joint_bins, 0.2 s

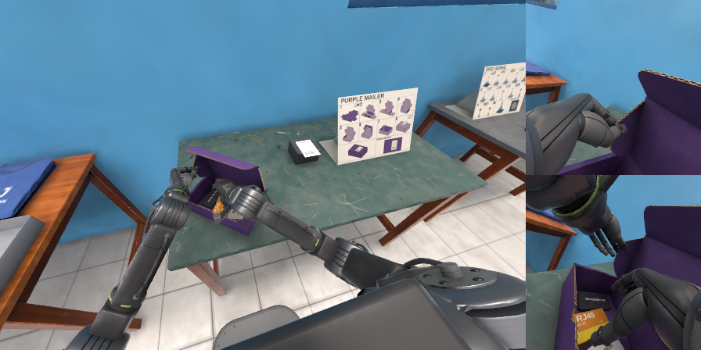R joints 22 15 -45 114 2 -67 41, 505 24 875, 27 26 -93, 91 24 33, 72, tips 13 -4 105, 17 79 106, 4 83 105, -10 82 103, -23 70 91. L joints 17 20 -32 114 -17 -54 109, 589 86 946, 67 -61 -42, -72 -68 -15, 0, tips 23 -37 102, 16 -45 106, 4 -42 104, -10 -35 101, -22 -38 91. Torso joints 705. Base. Camera 130 -21 1374, 65 -19 -74, -27 -96 0

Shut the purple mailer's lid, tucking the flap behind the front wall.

110 131 129 150 109 131 146 170 128 134 128 128 124 128 128 121 127 128 123 128 128 125 128 125 125 129 131 120 123 129 0 128 128 128 128 128 128 128 128 128 128 128 128 128 128 128 128 128 128 128
